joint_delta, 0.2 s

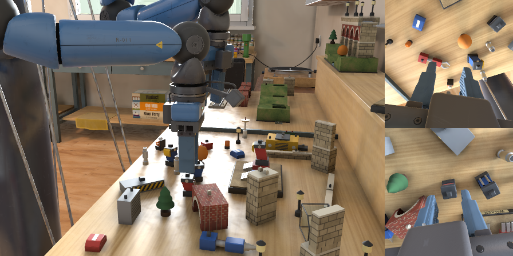R joints -28 -13 102 0 -89 -155, 318 -89 869, 0 -1 -100, -6 100 -1, 37. L joints -28 -9 114 -1 -110 -8, 326 89 956, -7 5 -100, -58 -81 0, 38. Torso joints 832. Base. Camera 461 -747 1138, -19 94 -29, 98 20 0

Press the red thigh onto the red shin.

L512461535515515723500 B500500500
